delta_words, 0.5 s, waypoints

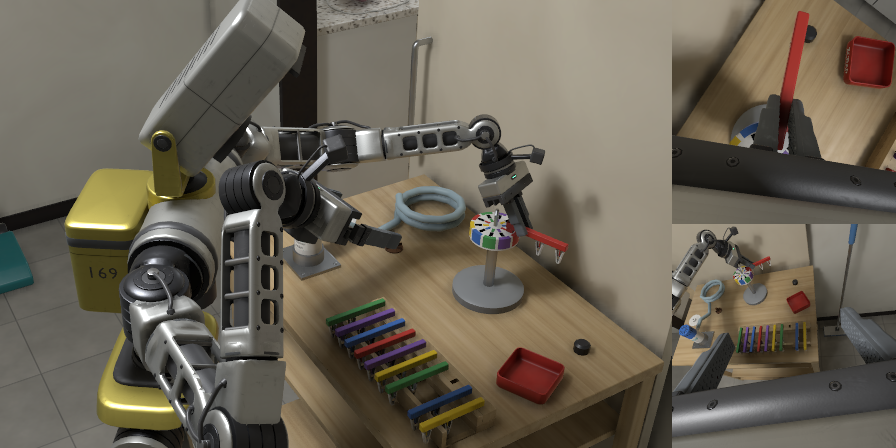R 38 690 1050, 63 55 55, 64 5 -77, 110. L 379 1045 1559, 41 85 -33, -63 0 -78, 11. Base. Camera 1236, 0 55 83, 100 -1 0

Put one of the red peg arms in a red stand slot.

L left 1 down 8 close 10 B500500500
